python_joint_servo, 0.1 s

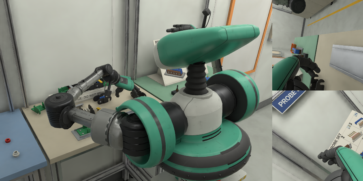R joints 48 42 11 140 32 -94 114, 476 -288 1298, 85 52 -10, 52 -86 -5, 96, tips 15 -12 123, 21 106 124, 4 106 125, -13 107 122, -28 104 102. L joints 92 29 -84 89 111 -52 -82, 531 -67 969, 44 -29 -85, 53 85 -1, 72, tips 15 -3 124, 24 -90 126, 6 -90 126, -10 -40 66, -21 -39 60. Torso joints 231. Base. Camera -386 555 1562, 72 -53 -45, -58 -81 4
right.servo_j([0.841, 0.737, 0.196, 2.440, 0.565, -1.646, 1.995])
right.gripper.move(0.096)
right.move_thumb(0.015, -0.012, 0.123)
right.move_index(0.021, 0.106, 0.124)
right.move_middle(0.004, 0.106, 0.125)
right.move_ring(-0.013, 0.107, 0.122)
right.move_little(-0.028, 0.104, 0.102)
left.servo_j([1.614, 0.508, -1.462, 1.550, 1.943, -0.912, -1.427])
left.gripper.move(0.072)
left.move_thumb(0.015, -0.003, 0.124)
left.move_index(0.024, -0.090, 0.126)
left.move_middle(0.006, -0.090, 0.126)
left.move_ring(-0.010, -0.040, 0.066)
left.move_little(-0.021, -0.039, 0.060)
torso.move(0.231)
base.move(0.000, 0.000, 0.000)

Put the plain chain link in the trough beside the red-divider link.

right.servo_j([0.840, 0.737, 0.197, 2.439, 0.567, -1.646, 1.994])
left.servo_j([1.707, 0.374, -1.586, 1.543, 1.672, -0.716, -0.942])
left.move_ring(-0.010, -0.041, 0.066)
